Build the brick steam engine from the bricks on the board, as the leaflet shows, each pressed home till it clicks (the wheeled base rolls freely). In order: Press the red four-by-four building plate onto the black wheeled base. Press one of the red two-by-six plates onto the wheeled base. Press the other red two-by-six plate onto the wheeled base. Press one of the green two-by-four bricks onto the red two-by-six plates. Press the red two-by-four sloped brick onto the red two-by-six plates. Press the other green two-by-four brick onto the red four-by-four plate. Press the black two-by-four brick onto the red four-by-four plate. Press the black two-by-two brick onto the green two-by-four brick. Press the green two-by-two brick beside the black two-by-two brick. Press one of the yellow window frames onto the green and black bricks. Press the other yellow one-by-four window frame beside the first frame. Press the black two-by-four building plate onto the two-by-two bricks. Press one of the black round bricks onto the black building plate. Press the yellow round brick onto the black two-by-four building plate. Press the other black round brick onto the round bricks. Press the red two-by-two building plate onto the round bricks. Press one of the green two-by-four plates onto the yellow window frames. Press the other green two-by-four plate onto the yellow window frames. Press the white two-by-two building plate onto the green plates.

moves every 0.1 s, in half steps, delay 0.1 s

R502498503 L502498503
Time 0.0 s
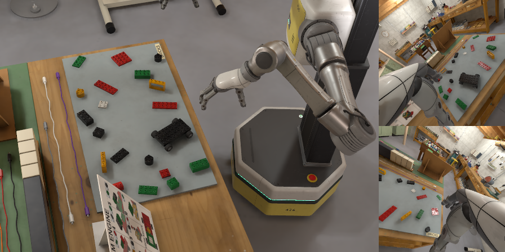C549 R504797650500600500400500500104t509490633i525612635m507613635r489613631e537755737 L540802536500600500600500500104t509510633i525388635m506387635r489387631e634796502

B501504504
B504515515
L502500496 B507529530
R501500487 B510541543
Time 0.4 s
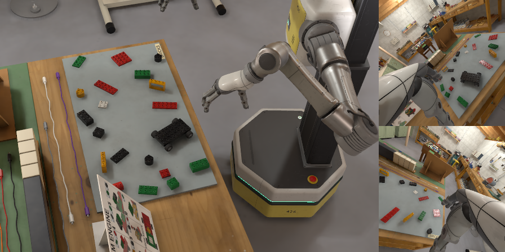C549 R503796644500600499400500497104t509490633i525612635m507613635r489613631e534755732 L542801531500600499600500503104t509510633i525388635m507387635r489387631e636796499

B512550551
B513555556
L504496502 B513555556
B512550552
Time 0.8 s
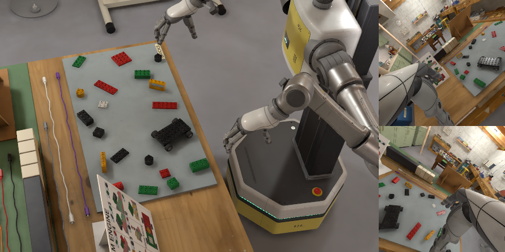C549 R502797598500600500402500482104t509490633i525612635m507613635r489613631e521755695 L558802493500600500598500518104t509510633i525388635m506387635r489387631e655796479

B510541542
B507528529
B503514514
hold
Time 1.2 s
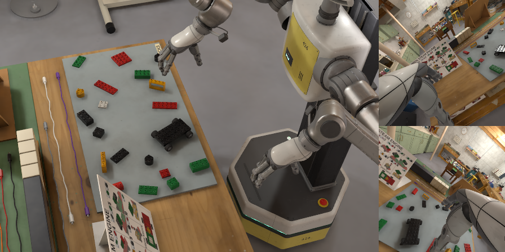C549 R507797567500600501404500471104t509490633i525612635m507613635r489613631e513755662 L574803468500600501596500529104t509510633i525388635m506387635r489387631e673796464

hold
hold
hold
hold
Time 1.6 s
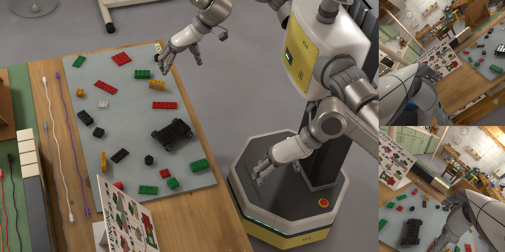C549 R507796568500600500404500471104t509490633i525612635m507613635r489613631e513755660 L574802470500600500596500529104t509510633i525388635m506387635r489387631e674796463

hold
hold
hold
L499498503
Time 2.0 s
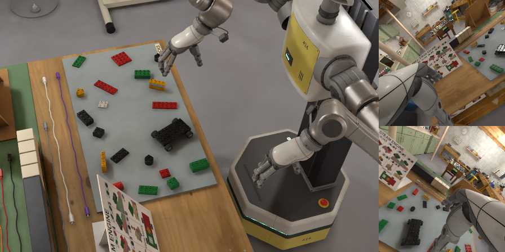C549 R507796567500600500404500471104t509490633i525612635m507613635r489613631e513755660 L574802469500600500596500529104t509510633i525388635m506387635r489387631e674796463

L498500504500502500500
L491500508500504500500e486492497
L482502516499506498500e481494493
L475502521499508498500e474486493
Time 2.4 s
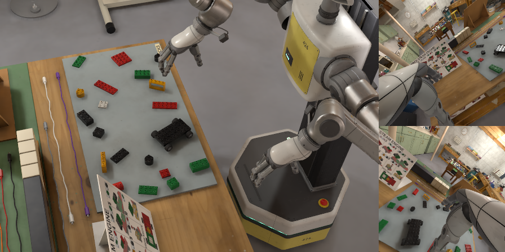C549 R507796567500600500404500471104t509490633i525612635m507613635r489613631e513755660 L572802470501600500596499527104t509510633i525388635m506387635r489387631e673795463

L470502524499510498500e471484492
L467502526499512498500e471480492
L466502529499512498500e467476493
L465500530498514497500e464474492
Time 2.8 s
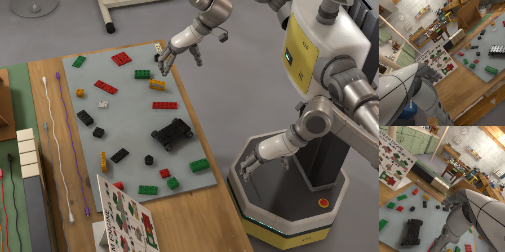C549 R507796567500600500404500471104t509490633i525612635m507613635r489613631e513755660 L565804475503600499598497519104t509510633i525388635m506387635r489387631e668792461

L465500530495514496500e461468494
L465500527495512496500e467462497
L469500525495510496500e471458500
L474498522493508497500e475458502
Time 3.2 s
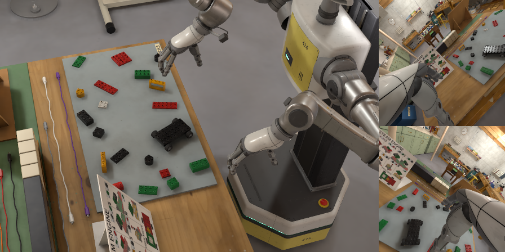C549 R507797567500600500404500471104t509490633i525612635m507613635r489613631e513755660 L558804480507600495599494511104t509510633i525388635m506387635r489387631e660784460

L478496514493508497500e480454506
L484494508493506497500
L490492499494502499500e496452512
L496490491494498499500e503456512
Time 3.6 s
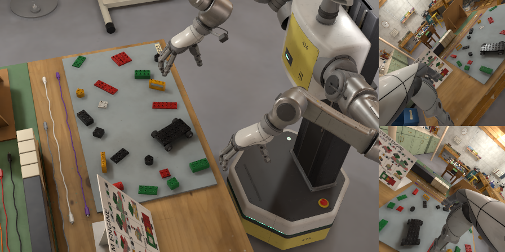C549 R507797567500600500404500471104t509490633i525612635m507613635r489613631e513755660 L553804482510599490599491506104t509510633i525388635m506387635r489387631e656773462

L504488483496496500500e510458515
L509486477497494502500e519462519
L516488473498492501500e524468518
L521486470499492503500e528476518
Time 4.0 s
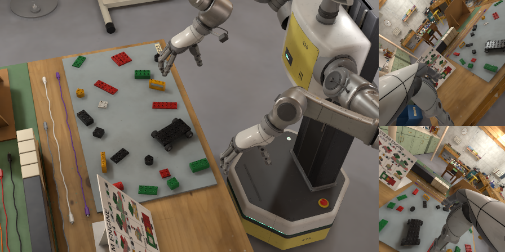C549 R507797567500600500404500471104t509490633i525612635m507613635r489613631e513755660 L554802477511599487599491510104t509510633i525388635m506387635r489387631e659763466

R501498502 L525488465500490504500e534484516
L528490465502488506500e536490515
L530494466503488505500e535494513
L532496468506490506500e535500513
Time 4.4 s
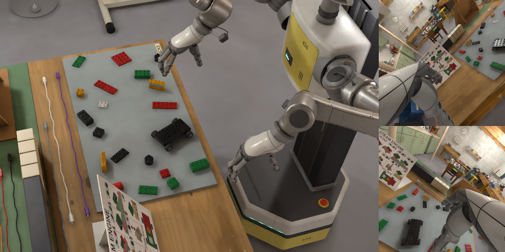C549 R507797567500600500404500471104t509490633i525612635m507613635r489613631e513755660 L559800469508599490598494518104t509510633i525388635m506387635r489387631e667759470

L529498472506490506500e533506510
L529500474506490506500e530510509
L525502479506490506500e527510509
L522504483506492506500e523512506
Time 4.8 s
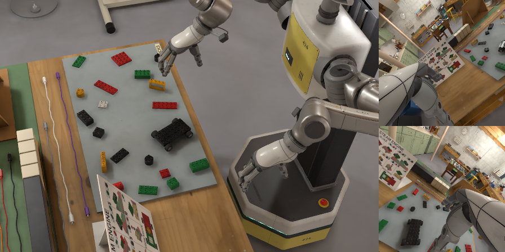C549 R507797567500600500404500471104t509490633i525612635m507613635r489613631e513755660 L565800463504600495597497524104t509510633i525388635m506387635r489387631e675759473

L519502485506494506500e519512504
L515502490505496504500e514510503
L512502492502496503500e508508502
L508500497501498502500
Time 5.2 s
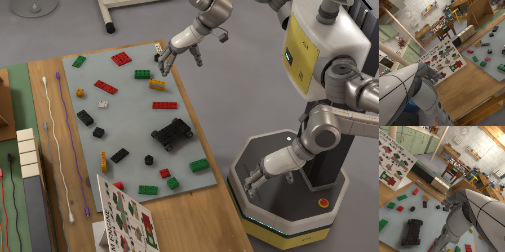C549 R507797567500600500404500471104t509490633i525612635m507613635r489613631e513755660 L568801460501600500596500528104t509510633i525388635m506387635r489387631e680761475

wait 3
L501498502
hold
L502496503
L503496505
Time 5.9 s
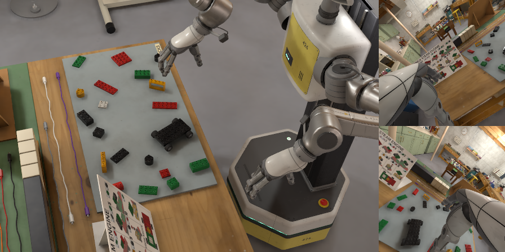C549 R507797567500600500404500471104t509490633i525612635m507613635r489613631e513755660 L569802459500600500596500529104t509510633i525388635m506387635r489387631e681762475

hold
hold
hold
R502500503
R507502503497500495500
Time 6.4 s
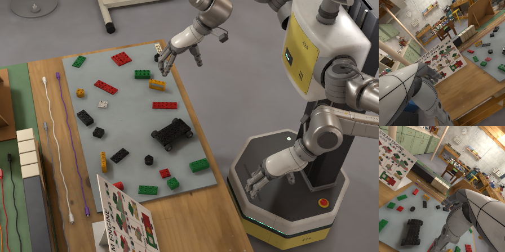C549 R507797567500600500404500471104t509490633i525612635m507613635r489613631e513755660 L569801460500600500596500529104t509510633i525388635m506387635r489387631e681762475

R513508501492502488500e497506507
R521514499490502480500e496508512
R529516498484504472500e495512518
R537518498479508464500e492520524
